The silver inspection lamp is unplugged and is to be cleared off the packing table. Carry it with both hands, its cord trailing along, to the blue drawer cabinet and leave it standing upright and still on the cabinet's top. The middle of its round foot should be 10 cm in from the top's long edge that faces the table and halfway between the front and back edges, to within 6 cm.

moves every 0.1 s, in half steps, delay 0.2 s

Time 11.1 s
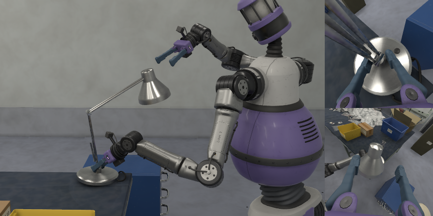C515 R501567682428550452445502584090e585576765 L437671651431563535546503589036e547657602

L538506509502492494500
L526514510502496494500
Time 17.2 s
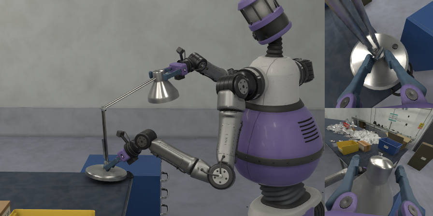C515 R494582683420518443442504582090e589604768 L445670652429564530539501592027e554660605

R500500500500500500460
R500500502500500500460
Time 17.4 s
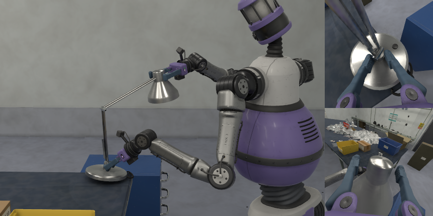C515 R494582683420518443443504582088e589604768 L445670652429564530539501592027e554660605

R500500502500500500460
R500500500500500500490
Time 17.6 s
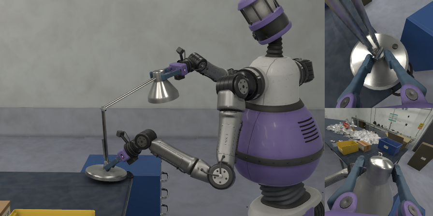C515 R494583683420518443443504582052e589604768 L445670652429564530539501592027e554660605

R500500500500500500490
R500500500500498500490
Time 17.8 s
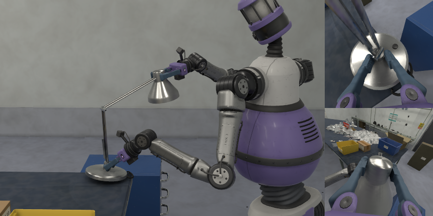C515 R494582683420518443443504582052e589604768 L445670652429564530539501592027e554660605

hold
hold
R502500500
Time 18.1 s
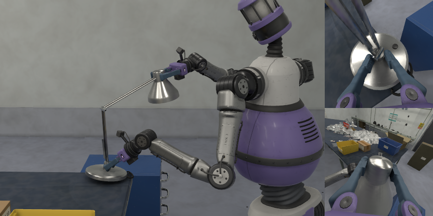C515 R494582683420518443442504582052e589604768 L445670652429564530539501592027e554660605

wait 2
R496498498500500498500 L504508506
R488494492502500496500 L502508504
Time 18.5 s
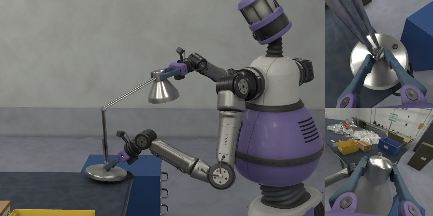C515 R494583683420518443442504582052e589604768 L445670652429564530539501592027e554660605

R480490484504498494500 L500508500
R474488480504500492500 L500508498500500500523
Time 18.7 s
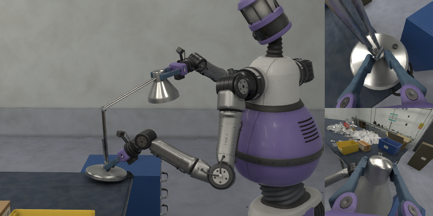C515 R492582682420520443443504582052e588602767 L445670652429564530539500592027e554660605

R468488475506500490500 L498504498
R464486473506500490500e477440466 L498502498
